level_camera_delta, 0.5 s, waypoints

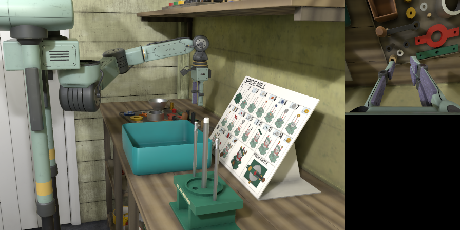R 119 326 1492, 0 100 0, -23 0 97, 38. Base. Camera 448, 0 25 97, 100 -1 0

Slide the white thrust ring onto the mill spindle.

R498532489500522500500 B500500500
